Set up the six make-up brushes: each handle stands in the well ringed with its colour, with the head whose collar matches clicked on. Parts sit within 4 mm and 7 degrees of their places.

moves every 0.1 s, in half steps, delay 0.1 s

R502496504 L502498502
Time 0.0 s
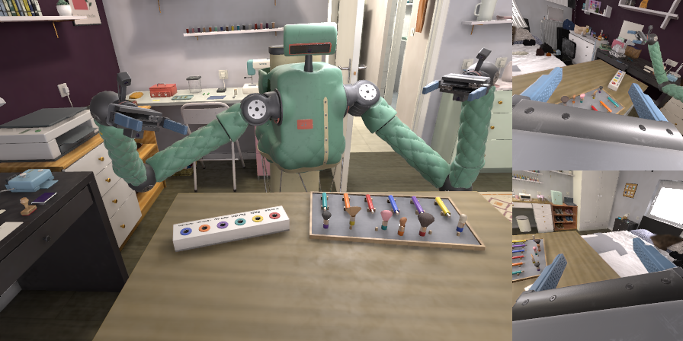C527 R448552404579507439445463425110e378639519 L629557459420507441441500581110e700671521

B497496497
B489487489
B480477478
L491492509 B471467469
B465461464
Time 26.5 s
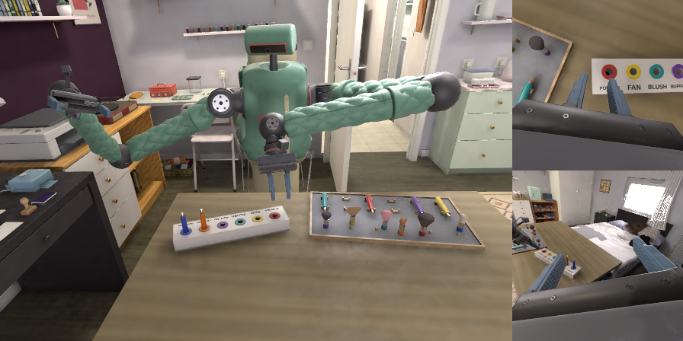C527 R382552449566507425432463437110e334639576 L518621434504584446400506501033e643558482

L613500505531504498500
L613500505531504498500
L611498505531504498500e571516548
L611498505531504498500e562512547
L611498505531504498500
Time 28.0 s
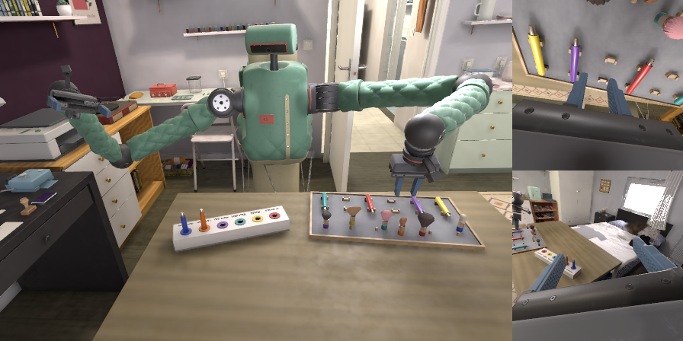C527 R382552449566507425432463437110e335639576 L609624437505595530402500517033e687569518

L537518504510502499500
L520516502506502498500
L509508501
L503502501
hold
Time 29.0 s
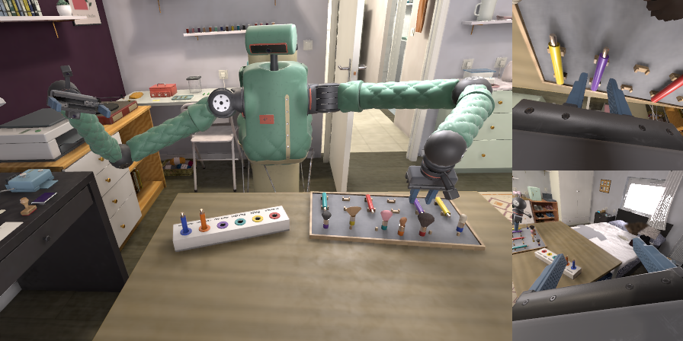C527 R382552449566507425432463437110e335639576 L614632437507593535402500518033e688572518

L501522502
L503516501
L503508501
hold
hold
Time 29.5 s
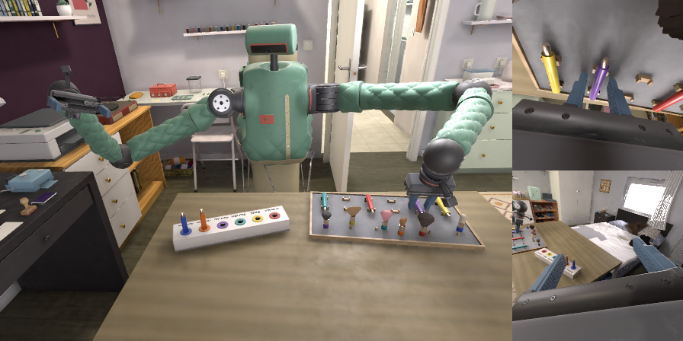C527 R382552449566507425432463437110e335639576 L614636437506593535402500517033e688574518

L501498502500500500467
hold
hold
hold
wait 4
L503480501
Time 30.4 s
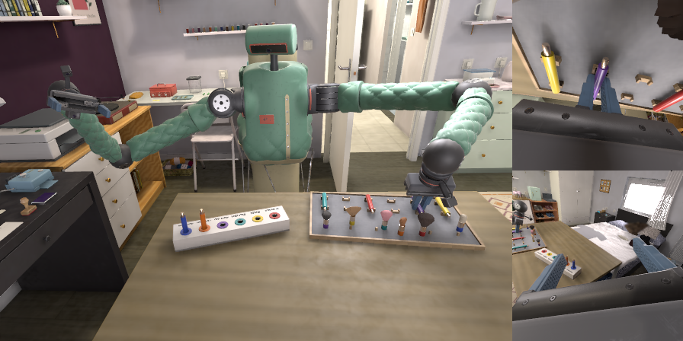C527 R382552449566507425432463437110e335639576 L614636437507593536402500517012e688574518

L498460501498500501500
L480442498488498502500e492476494
L456436494477496501500e492470496
L427442490471496501500e481474481
L408458488468496500500e473478471
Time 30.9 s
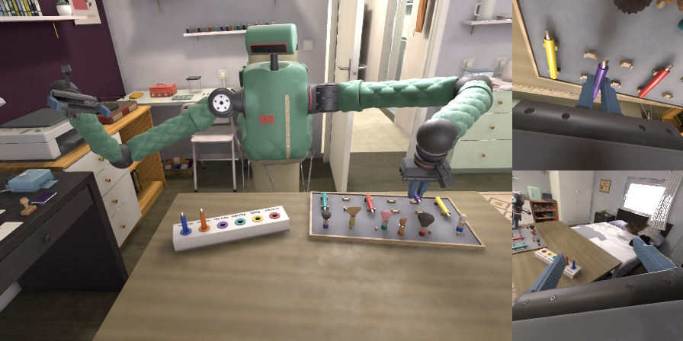C527 R382552450566507425432463437110e335639577 L605622436505597522401502515012e687568518

L396472486466494501500e467480463
L394480485467494502500e463484459
L396486486467496502500e458482457
L393488487465496501500
L394488487466494501500
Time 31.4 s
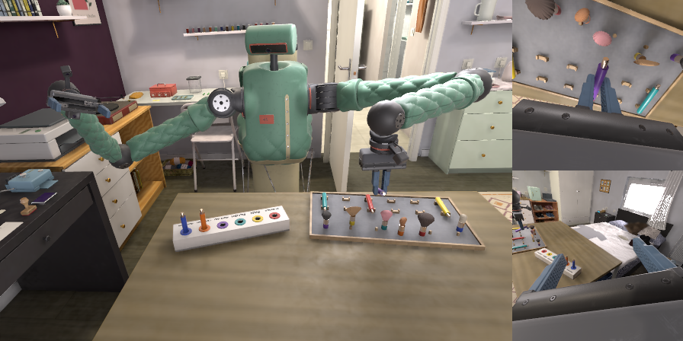C527 R382552449566507425432463437110e335639576 L576617431505599491401506509012e677562508

L392492485467494502500
L392492485467496502500e438484445
L394492486465496501500e431480445
L395490488465494501500e424484443
L393490487467494502500e417486441
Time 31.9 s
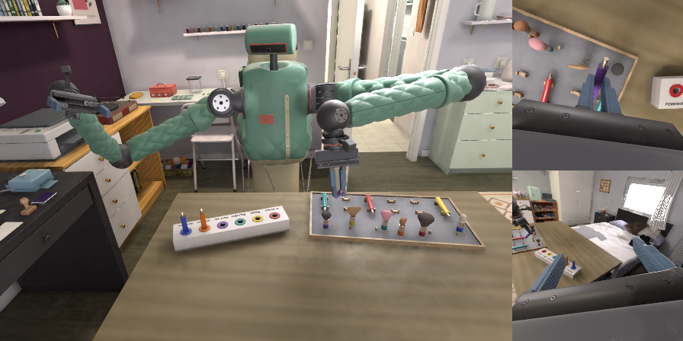C527 R382552449566507425432463437110e335639576 L546615427506592460400507502012e661556494

L393488487466496501500e407484440
L394488487466496501500e405490443
L393488487465494501500e397490443
L393488487465494501500e389490446
L395486488466496501500e387492451
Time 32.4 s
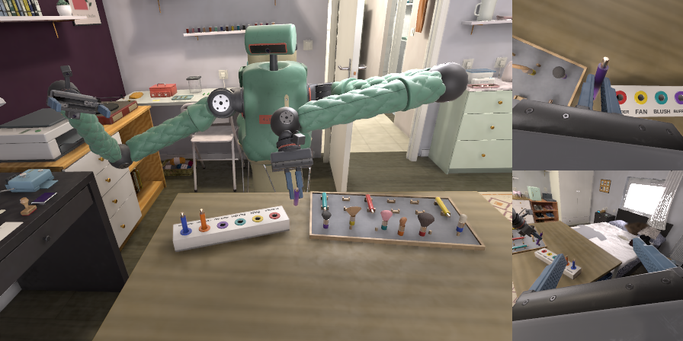C527 R382552449566507425432463437110e334639576 L516613423508575434400506494012e635552480

L395488488466496501500e382496455
L393488489466496501500e377498459
L393490489465494501500e372504462
L396492490466494501500e372508469
L401498493469496502500e376510476
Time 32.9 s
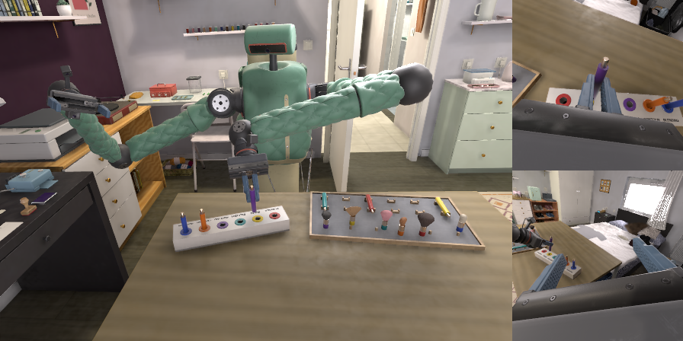C527 R382552449566507425432463437110e334639576 L487611419512551415401503488012e603550470

L414502495471496501500e384514481
L435506496477496501500e411518487
L459512497487498500500
L478512499494500500500
L494506502
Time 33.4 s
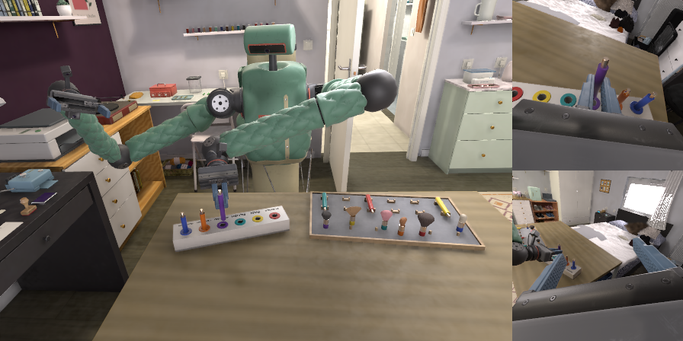C527 R382552449566507425432463437110e334638576 L470614417514536408401500485012e583553467

hold
hold
hold
L501506502
L503516501
L503520501
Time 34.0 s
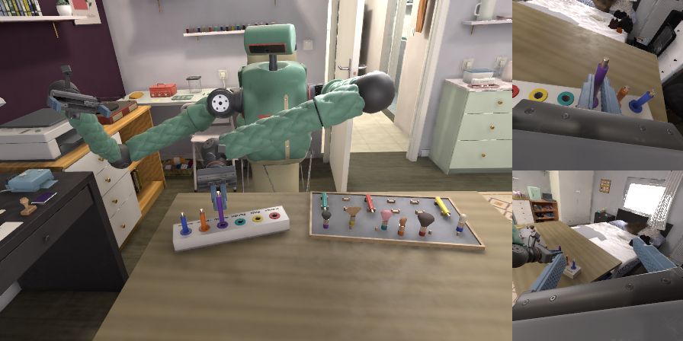C527 R382552450566507425432463437110e334639576 L470616418513536408401500486012e582554467

L503520501
L501520502
L503526501
L502524499
L503520501e488516496
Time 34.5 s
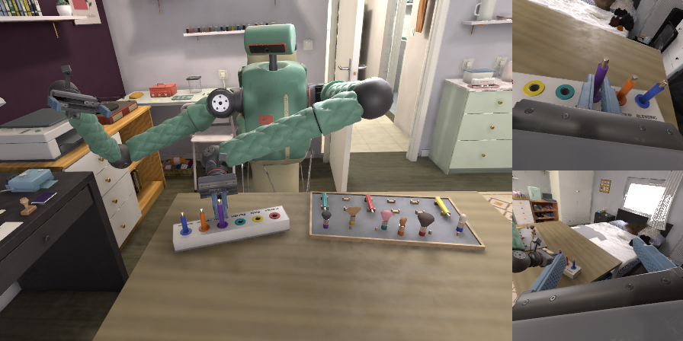C527 R382552449566507425432463437110e334639576 L470622418513536408401500486012e581558466

L503518501e486514496
L503516501
L503510501
hold
hold
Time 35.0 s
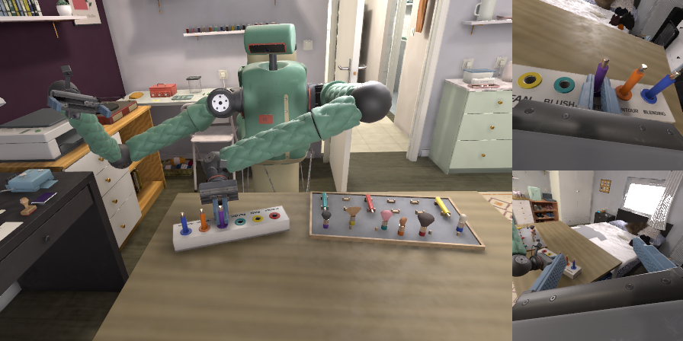C527 R382552450566507425432463437110e334638576 L470626418513535407401500486012e580560465

hold
L503498501500500500500
hold
hold
hold
L503496501
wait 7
L503496501500500500521
hold
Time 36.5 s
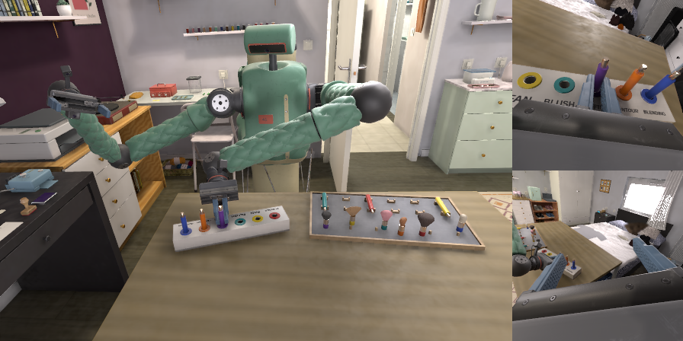C527 R382552449566507425432463437110e334638576 L470626418513536408401500486012e580559466

hold
hold
L501496504
L501492515
L501486527502500499500e485478505
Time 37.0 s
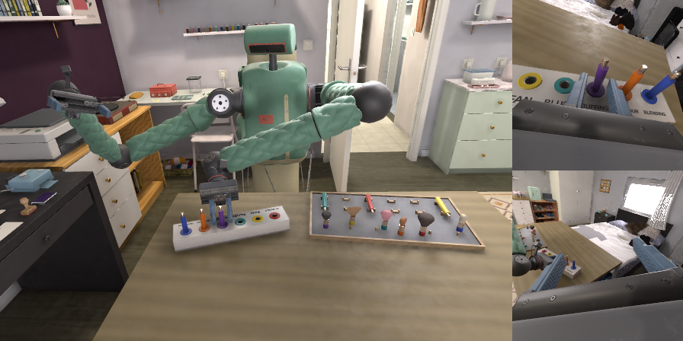C527 R382552449566507425432463437110e334638576 L470626418513536408401500486033e580559466

L509478539511502501500e494450513
L522474547519504500500e519456513
L541478548529504499500e553476508
L553486539536504501500
L563494530538506500500
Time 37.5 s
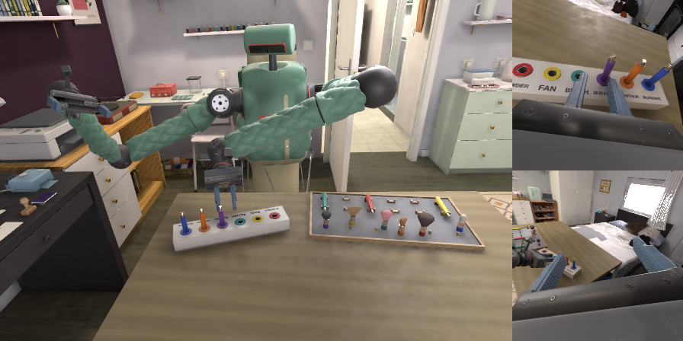C527 R382552450566507425432463437110e334638576 L477621430511553416401503489033e591549469

L567498524538506500500
L568500520538506500500
L565500518537506498500e576510513
L567500518535506499500e570510515
L565500518535506499500e570516515
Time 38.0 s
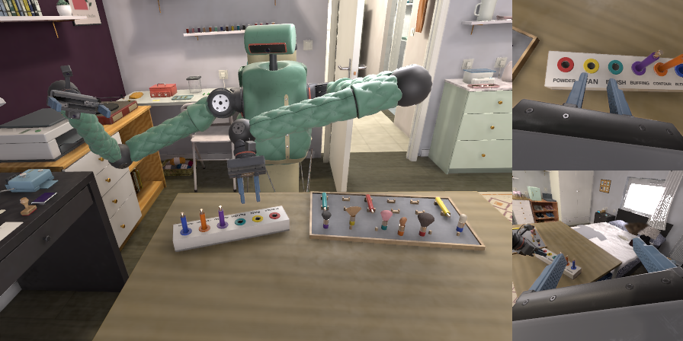C527 R382552449566507425432463437110e334639576 L493621434507577436400506496033e615550473

L570502519538506500500e573522516
L568500520538504500500
L568498520535504499500
L570498519535506499500
L568498520535506499500
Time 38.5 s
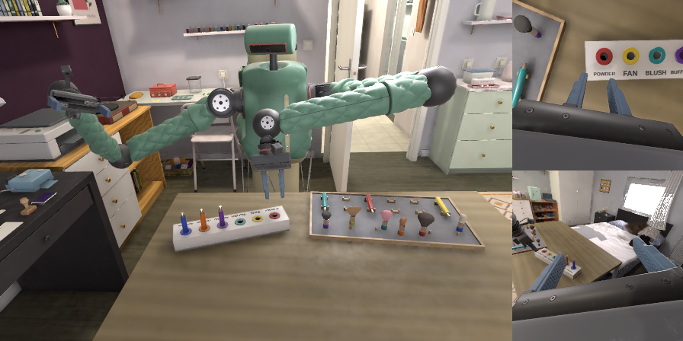C527 R382552449566507425432463437110e334639576 L513622440505595469400506504033e634555478

L570498521537506498500
L568496520538506500500
L570496521538506500500e539520517
L570498521537506498500
L570498521537506498500
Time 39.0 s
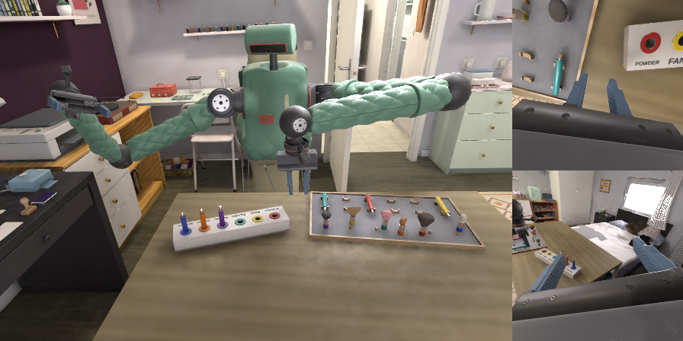C527 R382552449566507425432463437110e335639576 L530622444504600499401504511033e649561485

L566504520535504499500
L563508519535504499500
L549514515529504499500
L538520513523504499500
L524520509516504499500
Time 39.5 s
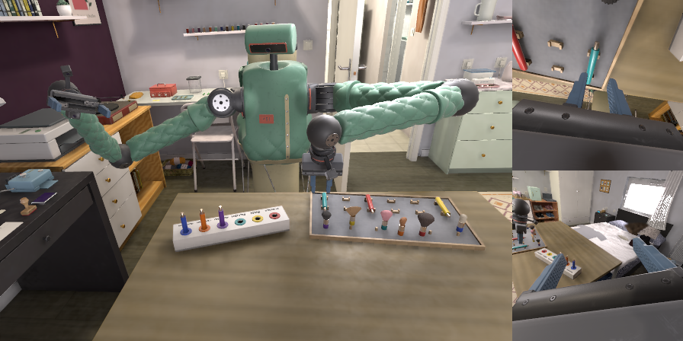C527 R382552449566507425432463437110e335639577 L545625449506595529401501517033e656568488

L513516506510502499500
L505510503
hold
hold
L501508502
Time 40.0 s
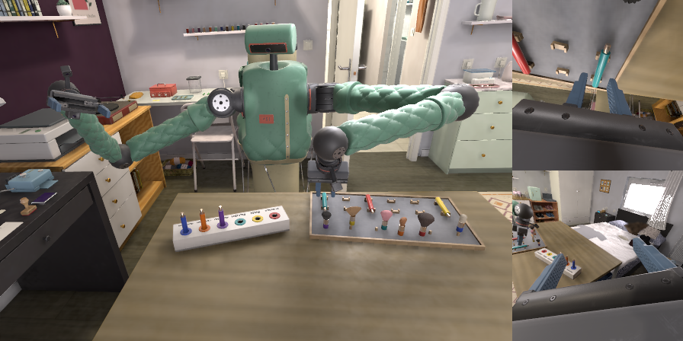C527 R382552449566507425432463437110e335639576 L548628450507593535402500518033e657570488

L501518502
L501524502
L500524500
L501522502
L501516502
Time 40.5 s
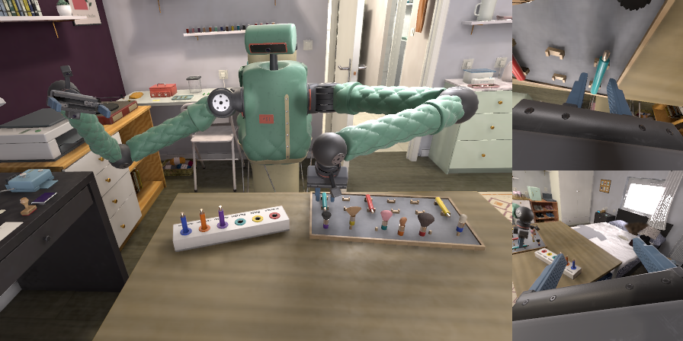C527 R382552449566507425432463437110e335639576 L547634449507593535402500518033e656573487

L501506502
hold
L503498501501500502467
hold
hold
